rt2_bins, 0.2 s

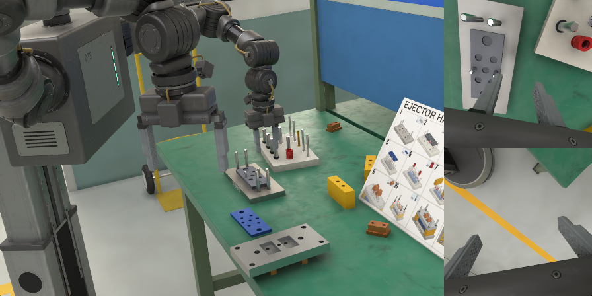R 410 -390 1221, 0 0 -100, 99 -13 0, 110. L 438 417 927, 0 -1 -100, 91 41 0, 45. Base. Camera 646 -1220 1568, -19 91 -36, 98 16 -11

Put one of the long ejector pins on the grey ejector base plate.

0 128 128 128 128 128 128 0 155 153 132 128 128 120 174 128 128 128
